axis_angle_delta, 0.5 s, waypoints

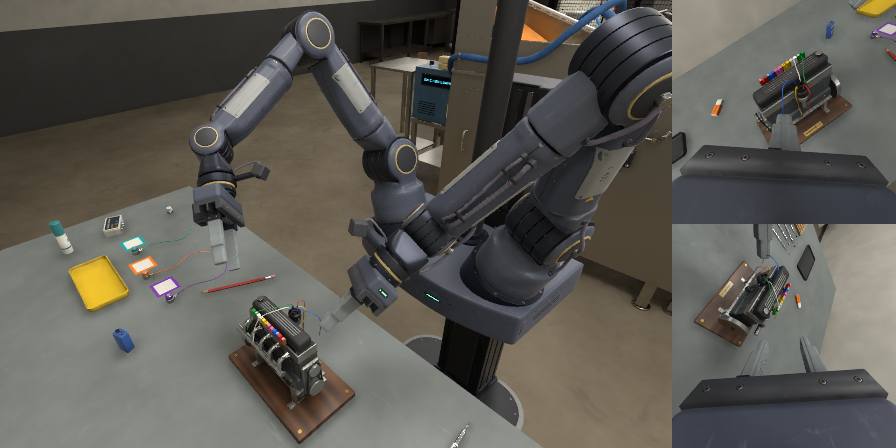R 552 -96 1064, 31 72 -62, 47 44 76, 45. L 462 67 989, 77 -23 -60, -49 -81 -31, 0. Base. Camera 711 436 1461, -50 -68 -54, -79 61 -3

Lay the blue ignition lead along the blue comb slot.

left position: 2.5 0.8 3.5; rotation: 0.44 -0.17 -0.88 34.0
base: 0.0 0.0 0.0
